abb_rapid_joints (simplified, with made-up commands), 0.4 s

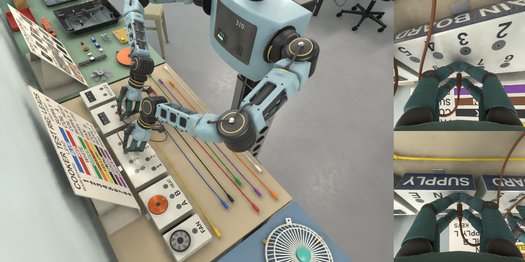R joints 78 51 -113 115 34 -55 -6, 488 -169 77, 51 7 -86, -8 100 3, 0, tips 19 -7 130, 19 6 130, -19 13 131, -19 -10 131. L joints 71 18 -100 87 -138 61 162, 541 -3 76, 49 -12 -87, 23 97 -1, 0, tips 19 7 131, 19 -5 131, -19 -12 131, -19 11 131. Torso joints 786. Base. Camera 664 572 912, -36 -48 -80, -83 55 4
T_ROB_R: MoveAbsJ [78.2,50.6,-112.7,114.8,33.9,-55.0,-6.0], v10, fine, tool0;
T_ROB_R: g_MoveTo 0.0;
T_ROB_R: Set_thumb [18.6,-6.7,130.3];
T_ROB_R: Set_index [18.6,6.2,130.2];
T_ROB_R: Set_middle [-18.6,12.6,131.3];
T_ROB_R: Set_ring [-18.6,-10.3,130.9];
T_ROB_L: MoveAbsJ [70.6,18.0,-99.6,87.1,-137.9,61.0,161.7], v10, fine, tool0;
T_ROB_L: g_MoveTo 0.0;
T_ROB_L: Set_thumb [18.6,6.9,130.6];
T_ROB_L: Set_index [18.6,-5.2,130.9];
T_ROB_L: Set_middle [-18.6,-11.9,131.3];
T_ROB_L: Set_ring [-18.6,10.8,131.4];
Set_torso [785.7];
Set_base [0.0,0.0,0.0];

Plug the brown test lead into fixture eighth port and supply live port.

T_ROB_R: MoveAbsJ [80.0,48.5,-112.4,111.2,44.5,-54.9,-12.2], v40, fine, tool0;
T_ROB_R: Set_thumb [18.6,-3.2,128.8];
T_ROB_R: Set_index [18.6,-0.3,127.2];
T_ROB_R: Set_middle [-18.6,3.1,127.8];
T_ROB_R: Set_ring [-18.6,-1.8,127.4];
T_ROB_L: MoveAbsJ [71.6,16.1,-99.3,83.0,-130.5,61.5,156.8], v50, fine, tool0;
T_ROB_L: Set_thumb [18.6,2.7,129.4];
T_ROB_L: Set_index [18.6,3.3,126.9];
T_ROB_L: Set_middle [-18.6,-1.4,127.3];
T_ROB_L: Set_ring [-18.6,0.3,127.4];
Set_base [-0.1,-0.1,0.0];
